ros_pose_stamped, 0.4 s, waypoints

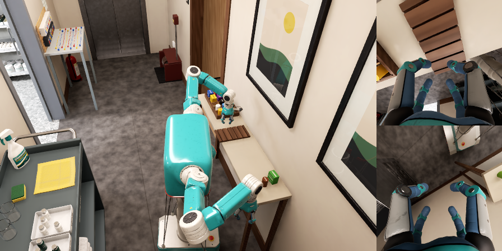R 263 -410 1129, 0 -1 -100, 91 41 0, 59, tips 0 -36 123, 36 0 123, 0 36 123, -36 0 123. L 291 443 986, 1 -1 -100, 60 -80 1, 45, tips 0 29 123, 29 0 123, 0 -29 124, -29 0 123. Base. Camera -2 -1131 2276, 1 76 -65, 100 -1 -1
right_pose: {position: {x: 0.2629, y: -0.4105, z: 1.1294}, orientation: {x: 0.543, y: 0.839, z: -0.001, w: 0.003}}
right_gripper: {position: 0.0595}
right_thumb: {thumb_x: 0.0000, thumb_y: -0.0364, thumb_z: 0.1229}
right_index: {index_x: 0.0364, index_y: 0.0000, index_z: 0.1230}
right_middle: {middle_x: 0.0000, middle_y: 0.0364, middle_z: 0.1230}
right_ring: {ring_x: -0.0364, ring_y: 0.0000, ring_z: 0.1230}
left_pose: {position: {x: 0.2909, y: 0.4431, z: 0.9857}, orientation: {x: 0.949, y: 0.315, z: 0.002, w: 0.003}}
left_gripper: {position: 0.0451}
left_thumb: {thumb_x: 0.0000, thumb_y: 0.0291, thumb_z: 0.1234}
left_index: {index_x: 0.0293, index_y: 0.0000, index_z: 0.1232}
left_middle: {middle_x: 0.0000, middle_y: -0.0293, middle_z: 0.1236}
left_ring: {ring_x: -0.0290, ring_y: 0.0000, ring_z: 0.1230}
base: {forward: 0.0000, left: 0.0000, turn_left: 0.000}

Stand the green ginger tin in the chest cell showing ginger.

right_pose: {position: {x: 0.2632, y: -0.4104, z: 1.1293}, orientation: {x: 0.543, y: 0.839, z: -0.001, w: 0.004}}
right_gripper: {position: 0.0599}
right_thumb: {thumb_x: 0.0000, thumb_y: -0.0358, thumb_z: 0.1224}
right_index: {index_x: 0.0367, index_y: 0.0000, index_z: 0.1230}
right_middle: {middle_x: 0.0000, middle_y: 0.0367, middle_z: 0.1230}
right_ring: {ring_x: -0.0367, ring_y: 0.0000, ring_z: 0.1230}
left_pose: {position: {x: 0.3207, y: 0.3050, z: 0.9763}, orientation: {x: 0.892, y: 0.451, z: 0.002, w: 0.005}}
left_gripper: {position: 0.0497}
left_thumb: {thumb_x: 0.0000, thumb_y: 0.0321, thumb_z: 0.1234}
left_index: {index_x: 0.0313, index_y: 0.0000, index_z: 0.1232}
left_middle: {middle_x: 0.0000, middle_y: -0.0313, middle_z: 0.1236}
left_ring: {ring_x: -0.0320, ring_y: 0.0000, ring_z: 0.1230}
